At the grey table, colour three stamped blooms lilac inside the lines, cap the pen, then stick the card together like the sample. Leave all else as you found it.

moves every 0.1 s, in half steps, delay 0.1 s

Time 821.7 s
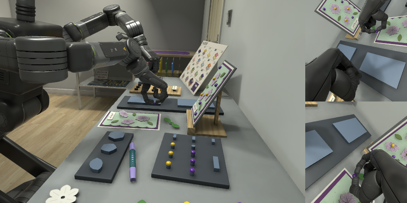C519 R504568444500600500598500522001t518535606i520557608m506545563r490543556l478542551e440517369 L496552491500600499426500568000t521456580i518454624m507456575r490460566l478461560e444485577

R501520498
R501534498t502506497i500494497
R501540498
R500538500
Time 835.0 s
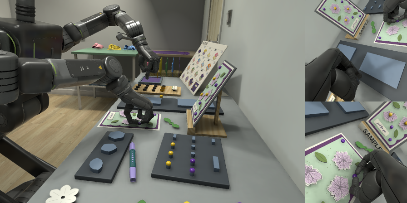C519 R491580423500600500597500522001t517535606i519556608m507545563r490543556l478542551e423522351 L496552491500600499426500568000t521456580i518454624m507456575r490460566l478461560e445485577

Rt500499500i500501500
Rt500498500
Rt500497500i500503500
R497496501t500497500i499505500m500499502r500499502l500499501
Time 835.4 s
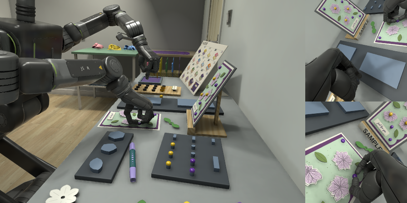C519 R491580423500600500598500522003t517533606i518558608m507545563r490543556l478542551e423522351 L496552491500600499426500568000t521456580i518454624m507456575r490460566l478461560e444485577

Rt500499501m500499506r500498504l501498503
R497494501r500497505l500499503
R497492501i500501500m500500506r500499506l501499505
R498482499m500500506
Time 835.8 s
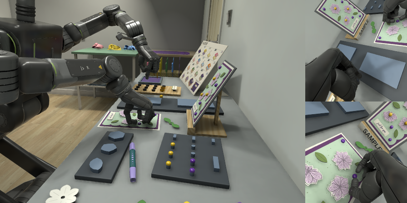C519 R490579423500600500598500522006t517532607i518562608m507544569r490540561l478540555e423522351 L496552491500600499426500568000t521456580i518454624m507456575r490460566l478461560e444485577

R500474496t500499500i500501500r500500504l500500503
R506462485500504500500l500500502
R512456472500508500500m499500502r500500502l500500502
R524452454500512500500r500500502
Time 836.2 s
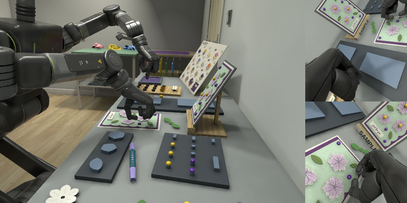C519 R492572419500600500598500519007t517531607i518563608m506544574r490541565l478540558e422519350 L496552491500600499426500568000t521456580i518454624m507456575r490460566l478461560e444485577

R535454437500516500500e482476486
R545460417500520500500l500499501e483478489
R550468407500522500500e485486490
R555474398500526500500e491492495
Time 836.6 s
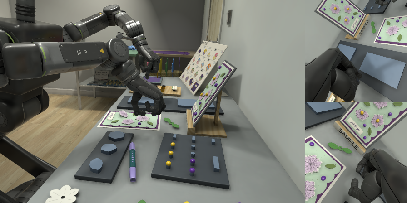C519 R501565404500600500600500507007t517531607i518563608m506544574r490540566l478539560e418515348 L495552491500600499426501568000t521456580i518454624m507456575r490460566l478461560e444485577

R556478401500526500500l501500500e496494498
R558482397498526499500e504496502
R557490399498526499500e509500505
R556494401499524497500e513500509
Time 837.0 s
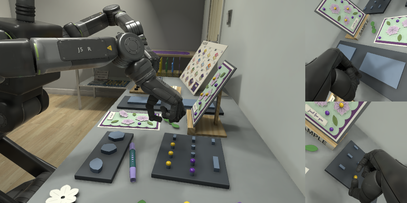C519 R513562383499600500599501488007t517531607i518563608m506544574r490540566l479539560e419515348 L495552491500600500426500568000t521456580i518454624m507456575r490460566l478461560e445485577

R551496405499524497500
R543500417498522499500
R536506435500518500500
R527504456498512499500
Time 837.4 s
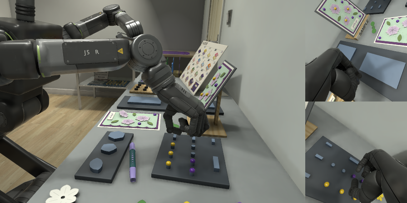C519 R522562366500600501596501474007t517531607i518563608m506544574r490540566l479539560e422515351 L495552491500600500426500568000t521456580i518454624m507456575r490460566l478461560e444485577

R515502472498508499500
R505498487
R500498496
hold
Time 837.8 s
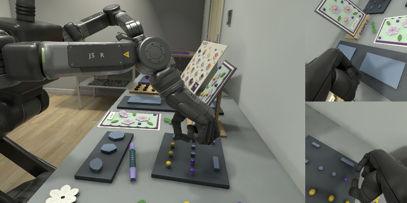C519 R525563362500600500595500470007t517531607i518563608m506544574r490540566l479539560e424516352 L495552491500600500426500568000t521456580i518454624m507456575r490460566l478461560e444485577

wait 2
R497504501
R497512501
R497524501
R498534504
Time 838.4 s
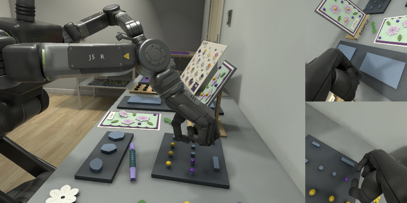C519 R525565362500600500595500470007t517531607i518563608m506544574r490540566l479539560e424517352 L495552491500600500426500568000t521456580i518454624m507456575r490460566l478461560e444485577

R498538504
R499536502
R497528501
R497520501
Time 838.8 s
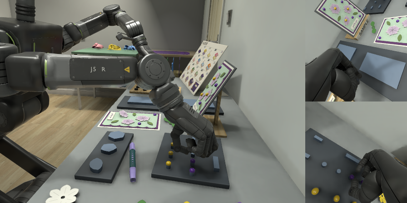C519 R525573362500600500595500470007t517531607i518563608m506544574r490540566l479539560e424520352 L496552491500600500426500568000t521456580i518454624m507456575r490460566l478461560e444485577

R497510501
R500504500
R499500502
hold
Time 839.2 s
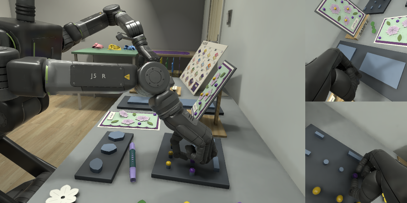C519 R525575362500600500595500470007t517531607i518563608m506544574r490540566l479539560e424521352 L495552491500600500426500568000t521456580i518454624m507456575r490460566l478461560e444485577

Rt500503500i500497500
Rt500505500i500495500
Ri500495500
Ri501494500
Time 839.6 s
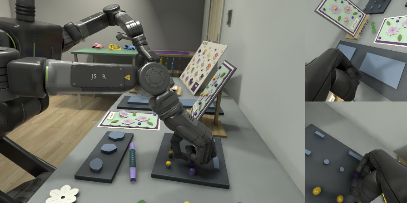C519 R525575362500600500595500470002t517535607i518560608m506543574r490540566l479539560e424521352 L496552491500600500426500568000t521456580i518454624m507456575r490460566l478461560e444485577

Ri500499500
Rt500501500i500499499
Rt500502500i500500499
R497498501t500503500
hold
Rt500500499i500498499
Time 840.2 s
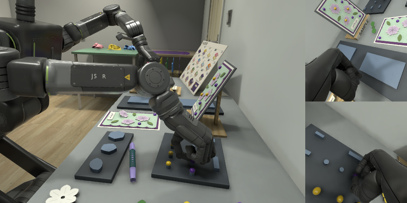C519 R525575362500600500595500470000t517537607i518559608m506544574r490540566l479539560e424521352 L495552491500600499426500568000t521456580i518454624m507456575r490460566l478461560e444485577

Rt501502497i501495497m500500498r500500498l500500498
Rt501504496i501493496m500500497r500500497
Rl501500497
Ri501494497m500500497r500500497
Rm500500497r500500497l501501497
Rm500500497
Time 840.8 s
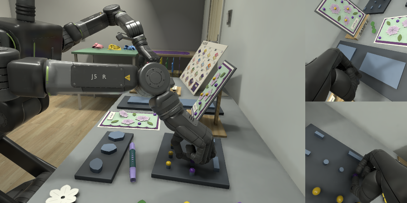C519 R525575362500600500595500470000t517536606i518558607m506544571r490540563l479539556e424521352 L496552491500600500426500568000t521456580i518454624m507456575r490460566l478461560e444485577

Rt501504498i501496499m500500497r500500497l500500498
Rt500502499i500498500m500500497r500500497l500500498
Ri500498499r500501498
Rl500501499
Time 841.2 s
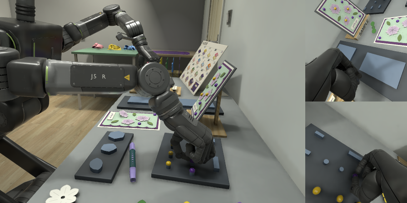C519 R525575362500600500595500470000t517536606i518558608m506544567r490540559l479540554e424521352 L495552491500600500426500568000t521456580i518454624m507456575r490460566l478461560e444485577

Rl500501500
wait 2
R497496501
R497492501
R499484502e502488501
R498476504m500500501l500500501
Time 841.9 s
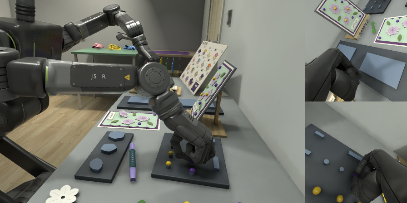C519 R525575362500600500595500470000t517536606i518558608m506544566r490541559l479541553e424520352 L496552491500600500426500568000t521456580i518454624m507456575r490460566l478461560e444485577

R493468510500496500500i500498499
R484464519500492500500t500502499i500498499m500501500l501500500
R472460533500486500500t500502501i500497501m500500508r500499507l500498506
R460462551500480500500t500503501i500497501
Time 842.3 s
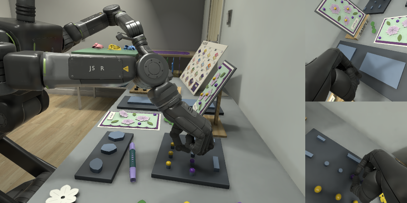C519 R522568366500600500597500475000t517539605i519555607m506544568r491541560l479540555e422517350 L496552491500600500426500568000t521456580i518454624m507456575r490460566l478461560e444485577

R446468569500472500500i500497501l500499505
R437474582500468500500t500503501i500497500
R435484586500466500500t500500499i500499499e471492483
R457492557502478501500t501503498i501496498m500500498r500500499l500500499
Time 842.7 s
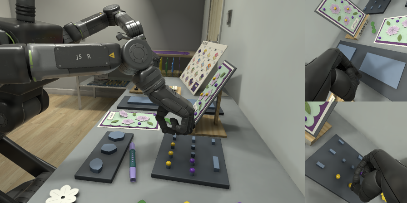C519 R511563381501600499600499496000t517541607i519553608m506543574r490540566l479539560e415516346 L495552491500600499426500568000t521456580i518454624m507456575r490460566l478461560e444485577

Rt500502498i500497498m500500497r500500497l500500497
Rm500500497
R500498500i500498499m500500497r500500497
Rm500500497r499501498l500501498
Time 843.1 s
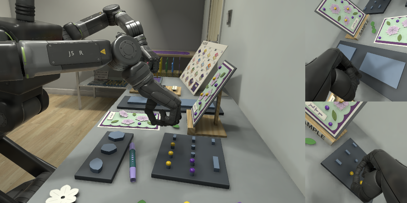C519 R509563384500600500600500500000t517541606i519552607m506543571r491540563l479539557e414516346 L496552491500600500426500568000t521456580i518454624m507456575r490460566l478461560e445485577

Rr499500498l501501499
R503498495t501500500i500500499m500500499r499500500
R509498487500502500500t500495500i499505500m500500502r500500502l500500502
R520496474500504500500t500491502i499509500l500499503
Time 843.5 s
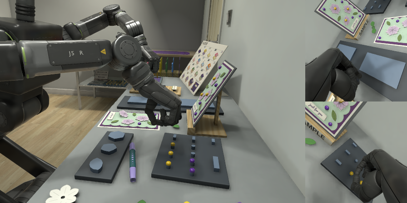C519 R509563382500600500600500499000t518540606i519553607m506543569r490540562l479540556e415516346 L495552491500600500426500568000t521456580i518454624m507456575r490460566l478461560e444485577

R529496461500506500500t500492501i499509501m500500502r500500502
R540496444500508500500t500494501m500500502r500500502
R547496434500510500500m500500502r500500502l500500501
R547496436498510499500m500500502r500500502
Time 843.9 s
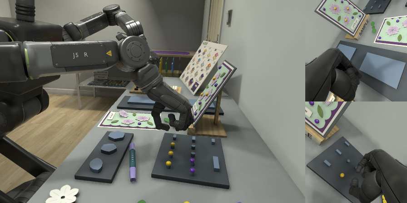C519 R517563372500600501600501494006t518531607i518562608m506543572r490540565l478539559e418516348 L496552491500600500426500568000t521456580i518454624m507456575r490460566l478461560e444485577

R539498446498510499500m500500502
R529498461
R519496476499504497500
R508496488
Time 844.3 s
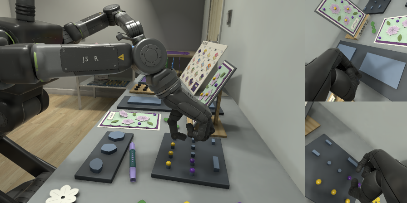C519 R524563363500600500599500489007t518531607i518562608m506543574r490540566l478539559e422517351 L496552491500600500426500568000t521456580i518454624m507456575r490460566l478461560e444485577

R502496496500502500500
hold
hold
hold
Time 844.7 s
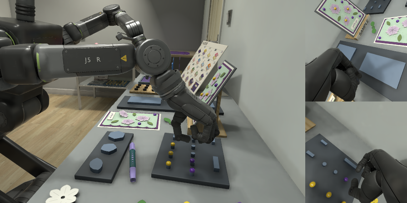C519 R525563362500600500599500488007t518531607i518562608m506543574r490540566l478539559e423517351 L496552491500600500426500568000t521456580i518454624m507456575r490460566l478461560e444485577

hold
hold
R497496501
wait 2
R499502502
R499512502
R497526501
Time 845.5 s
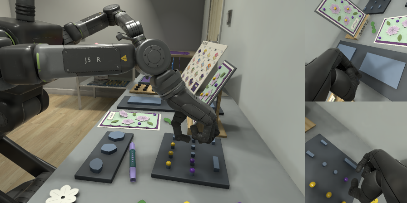C519 R525564363500600500599500488007t518531607i518562608m506543574r490540566l478539559e423517351 L495552491500600500426500568000t521456580i518454624m507456575r490460566l478461560e444485577

R497536501e502510501
R497538501
R497536501
R497528501
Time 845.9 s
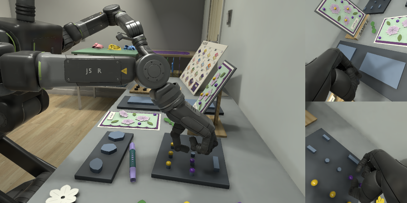C519 R525571362500600500599500488007t518531607i518562608m506543574r490540566l478539559e423520351 L496552491500600500426500568000t521456580i518454624m507456575r490460566l478461560e444485577

R497522501
R497510501
R499504502
R497500501
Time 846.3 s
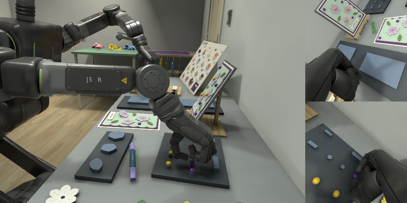C519 R525575362500600500599500488007t518531607i518562608m506543574r490540566l478539559e423521351 L495552491500600500426500568000t521456580i518454624m507456575r490460566l478461560e444485577

hold
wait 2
Rt500505500i500495500
R499498502
Ri501495500
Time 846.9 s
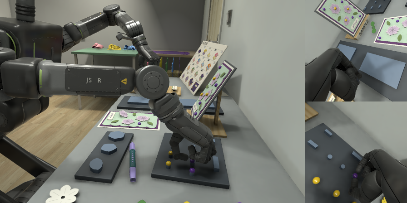C519 R524575362500600500599500488004t518533607i518560608m506543574r490540566l478539559e423521351 L496552491500600500426500568000t521456580i518454624m507456575r490460566l478461560e444485577

Ri501494500
Rt500501499i500499499
Rt500501499i500500499
Rt500499499i500497498
Rt500501498i501494497m500500498r500500498l501500499
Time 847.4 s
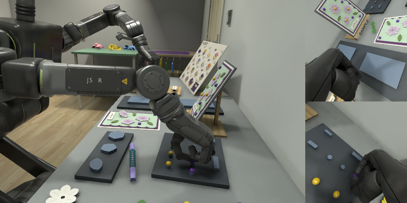C519 R525575362500600500599500488000t517536606i518558608m506543574r490540566l478539559e423521351 L496552491500600500426500568000t521456580i518454624m507456575r490460566l478461560e444485577

Rt501503497i502492496m500500497r500500497l501501497
Rm500500497
Rt501506497i501493497m500500497r500500497
Rm500500497r500500497l500500498
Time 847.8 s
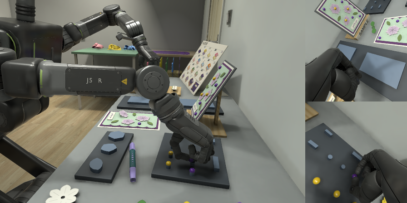C519 R524575362500600500599500488000t518534606i519556608m506543571r490540563l479540557e423521351 L495552491500600500426500568000t521456580i518454624m507456575r490460566l478461560e444485577

Rm500500497l500500498
Ri501494497m500500497r500500497l500500498
Rm500500497l501501498
Rm500500497r500501497l500501498
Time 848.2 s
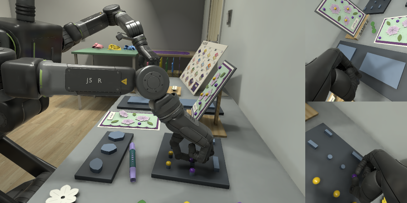C519 R525575362500600500599500488000t518534606i519556608m507543567r490540560l478540554e423521351 L496552491500600500426500568000t521456580i518454624m507456575r490460566l478461560e444485577

hold
Rm500501497r500501498l500501498
hold
hold
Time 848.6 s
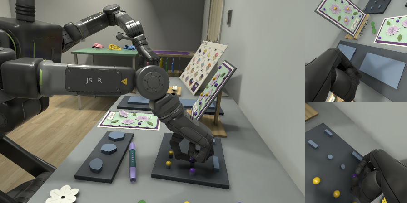C519 R525575362500600500599500488001t518534606i519556608m507544563r490541557l478542552e423521351 L496552491500600500426500568000t521456580i518454624m507456575r490460566l478461560e444485577

Rm500501499r500501499l500500499
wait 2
R497496501
R497494501
R497486501
R499480502
R499474502
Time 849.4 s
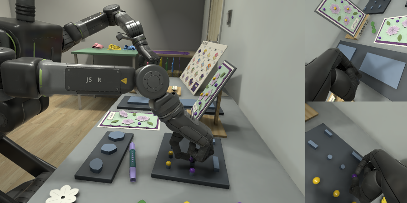C519 R524574362500600500599500488001t518534606i519556608m507545563r490542556l478542551e423521351 L496552491500600500426500568000t521456580i518454624m507456575r490460566l478461560e444485577

R499474502
R497476501
R497482501
hold
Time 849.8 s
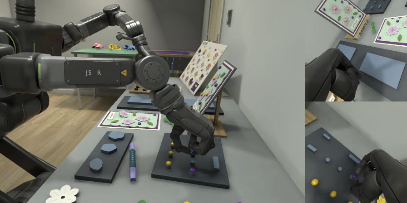C519 R524569362500600500599500488001t518534606i519556608m507545563r490542556l478542551e423519351 L496552491500600500426500568000t521456580i518454624m507456575r490460566l478461560e444485577

hold
hold
R493494510498498499500
R485490519498494499500
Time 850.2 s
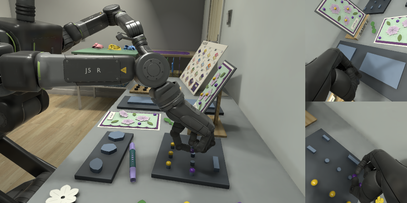C519 R524569363500600500599500489001t518534606i519556608m507545563r490542556l478542551e422519351 L496552491500600500426500568000t521456580i518454624m507456575r490460566l478461560e444485577

R473484535500488500500
R461482550500484500500
R447478567500478500500e472488481
R438476581500474500500e472486481
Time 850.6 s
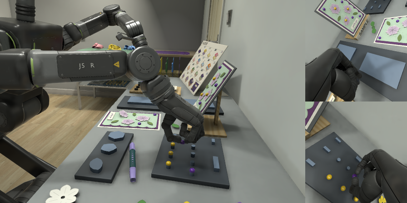C519 R517566372500600500600500500001t518534606i519556608m507545563r490542556l478542551e418518347 L495552491500600500426500568000t521456580i518454624m507456575r490460566l478461560e444485577

R431478590502470501500e471488483
R428482596502468501500
R426484595502468501500
R426492595499468502500
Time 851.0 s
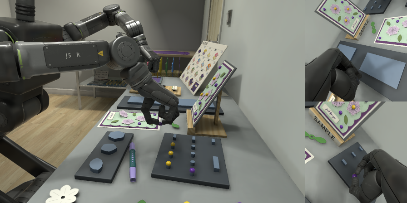C519 R503562391500600500598500521001t518534606i519556608m507545563r490542556l478542551e412516344 L495552491500600499426500568000t521456580i518454624m507456575r490460566l478461560e444485577

R430496592500470500500
R428500596502470501500
R428504596502470501500
R430508592500468500500e509498505
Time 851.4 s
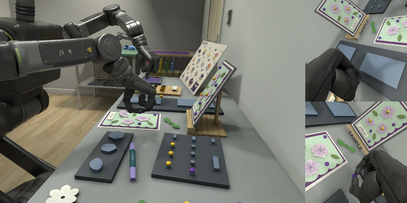C519 R487563412501600500590500544001t518534606i519556608m507545563r490542556l478542551e411517344 L495552491500600500426500568000t521456580i518454624m507456575r490460566l478461560e444485577

R430514592500468500500
R432516588501470503500
R443516576501476503500
R454514559500480500500
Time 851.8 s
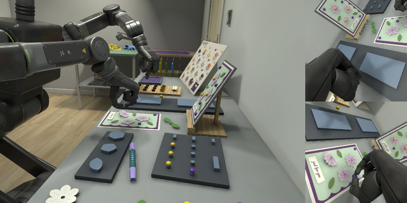C519 R475566427500600500581500559001t518534606i519556608m507545563r490542556l478542551e415517346 L495552491500600499426500568000t521456580i518454624m507456575r490460566l478461560e445485577

R467510542500486500500
R477506527502492501500
R489502512502496501500
R495500504
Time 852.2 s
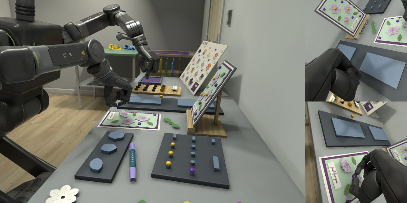C519 R470568434500600500576500565001t518534606i519556608m507545563r490542556l478542551e417519347 L496552491500600499426500568000t521456580i518454624m507456575r490460566l478461560e445485577

hold
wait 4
R498500499
hold
hold
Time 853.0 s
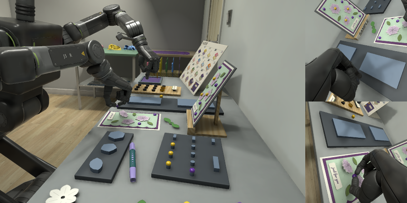C519 R470568434500600500576500565001t518534606i519556608m507545563r490542556l478542551e417519347 L496552491500600499426500568000t521456580i518454624m507456575r490460566l478461560e445485577

hold
R500504500
R500514500
R500528500t500507496r499501499
R498538499e500512500
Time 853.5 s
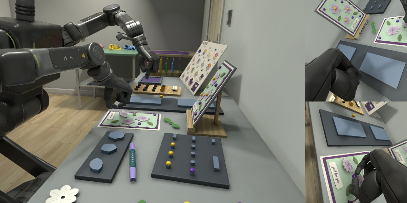C519 R471571433500600500576500565001t518534606i519556608m507545563r490542556l478542551e417520347 L496552491500600499426500568000t521456580i518454624m507456575r490460566l478461560e445485577

R498540499
R498534499
R499524502
R499516502
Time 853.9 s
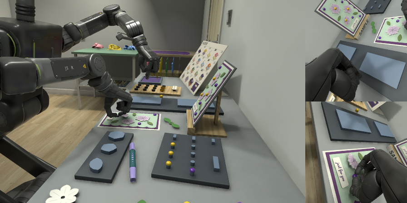C519 R471578433500600500576500565001t517535606i518556608m507545563r489543556l478542551e417523347 L496552491500600499426500568000t521456580i518454624m507456575r490460566l478461560e444485577

R498510499
R498506499
Rt501506497i501495498
hold
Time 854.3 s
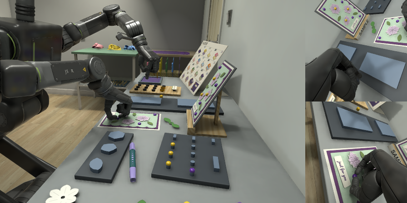C519 R471580433500600500576500565001t517535606i519556608m507545563r489543556l478542551e417524347 L495552491500600499426500568000t521456580i518454624m507456575r490460566l478461560e445485577

Ri501494497
hold
hold
hold
hold
